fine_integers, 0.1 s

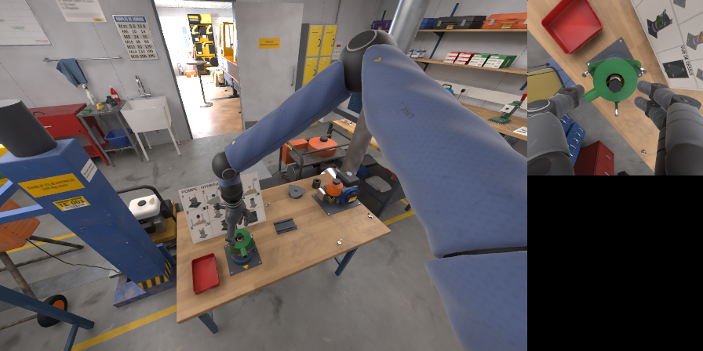R 578 114 217, 0 -1 -100, 97 -26 1, 87, tips 0 -64 177, 15 46 178, -15 45 178. Base. Camera 143 -1 884, 77 1 -63, 2 -100 0
57773,11416,21651,24873,19036,-59,8701,0,-6391,17703,1517,4579,17828,-1517,4541,17823,0,0,0

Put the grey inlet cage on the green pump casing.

59292,10358,24056,25331,18355,43,7860,0,-6635,17686,1517,3379,17828,-1517,3341,17823,-1,2,1
